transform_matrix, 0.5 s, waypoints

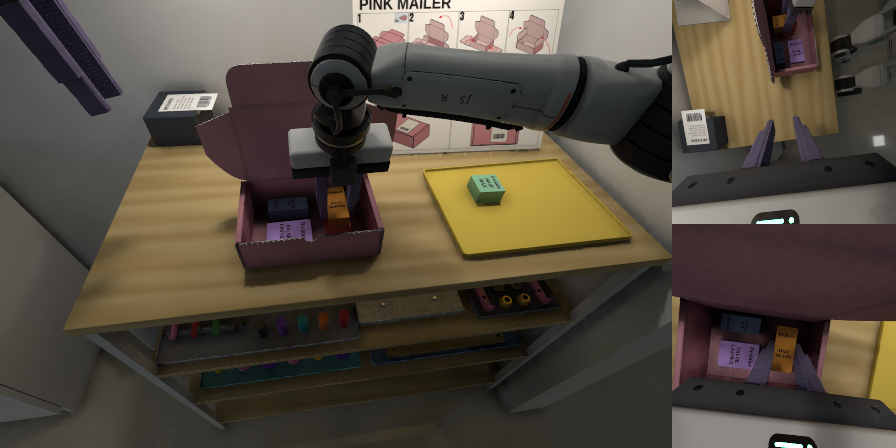R 524 -64 38, 21 0 -98, -1 -100 0, 33. L 573 228 234, -1 -18 -98, -100 2 0, 34. Head -8 48. Camera 148 -11 424, 66 -9 -74, -14 -99 0
right matrix: 0.978 -0.011 0.209 0.524 -0.011 -1.000 -0.003 -0.064 0.209 0.000 -0.978 0.038; gripper: 0.033
left matrix: -0.015 -1.000 -0.006 0.573 -0.984 0.016 -0.177 0.228 0.177 0.004 -0.984 0.234; gripper: 0.034
head: -0.139 0.840

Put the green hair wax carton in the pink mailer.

right matrix: 0.979 -0.010 0.204 0.524 -0.010 -1.000 -0.003 -0.065 0.204 0.001 -0.979 0.065; gripper: 0.048
head: -0.139 0.839
